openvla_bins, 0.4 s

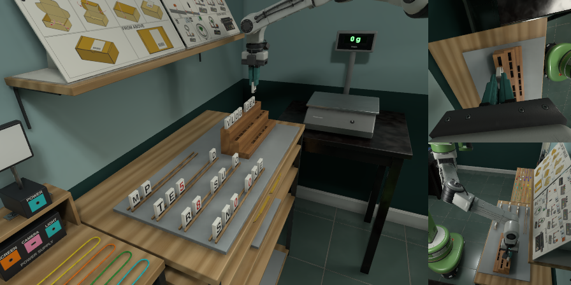R 165 -250 1159, 4 89 45, 89 18 -43, 9. Base. Camera 520, -4 -89 -46

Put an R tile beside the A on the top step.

135 152 147 128 128 128 0 128 128 128
